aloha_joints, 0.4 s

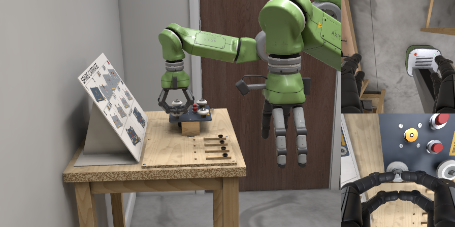R joints 3 18 33 52 133 130 -49, 593 -229 899, 0 -1 -100, -100 2 0, 9, tips 18 -13 131, 18 12 131, -18 7 128, -18 -6 128. L joints 29 -37 92 62 72 -162 134, 385 364 1009, 0 0 -100, 0 -100 0, 126, tips 18 74 147, 18 -74 147, -18 -74 147, -18 74 147. Torso joints 767. Base. Camera 584 1164 1336, 2 -95 -30, -100 -1 -5
[0.500, -0.638, 1.602, 1.089, 1.261, -2.824, 2.331, 1.00, 0.018, 0.074, 0.147, 0.018, -0.074, 0.147, -0.018, -0.074, 0.147, -0.018, 0.074, 0.147, 0.059, 0.322, 0.572, 0.910, 2.318, 2.265, -0.856, 0.07, 0.018, -0.013, 0.131, 0.018, 0.012, 0.131, -0.018, 0.007, 0.128, -0.018, -0.006, 0.128, 0.767, 0.000, 0.000, 0.000]

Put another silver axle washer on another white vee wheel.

[0.500, -0.638, 1.603, 1.088, 1.261, -2.824, 2.331, 1.00, 0.018, 0.074, 0.147, 0.018, -0.074, 0.147, -0.018, -0.074, 0.147, -0.018, 0.074, 0.147, 0.058, 0.323, 0.568, 0.911, 2.319, 2.264, -0.842, 0.11, 0.018, -0.016, 0.131, 0.018, 0.015, 0.131, -0.018, 0.011, 0.129, -0.018, -0.010, 0.129, 0.767, 0.000, 0.000, 0.000]
